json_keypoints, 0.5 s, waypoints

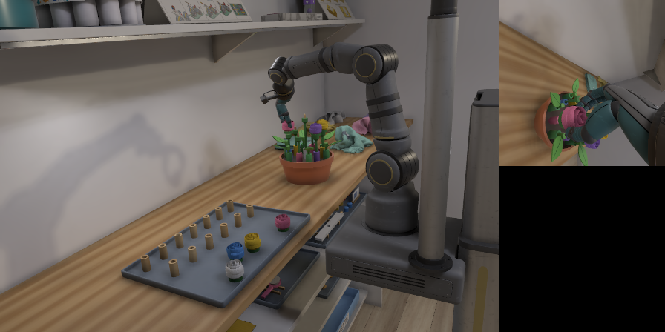R 449 -202 237, -20 -17 -96, 65 -76 -1, 36, tips 13 14 104, 20 63 105, 5 63 105. Base. Camera -167 1029 524, 51 -81 -30, -85 -51 -8
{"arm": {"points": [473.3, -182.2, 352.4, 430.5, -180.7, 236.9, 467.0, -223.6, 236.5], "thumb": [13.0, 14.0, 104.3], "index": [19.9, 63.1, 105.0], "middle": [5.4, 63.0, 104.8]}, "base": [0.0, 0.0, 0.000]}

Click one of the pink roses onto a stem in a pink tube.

{"arm": {"points": [467.8, -240.6, 364.0, 430.0, -246.1, 248.4, 457.5, -277.4, 248.4], "thumb": [15.7, 46.0, 94.3], "index": [18.1, 46.3, 101.0], "middle": [5.0, 47.3, 99.7]}, "base": [0.0, 0.1, 0.000]}
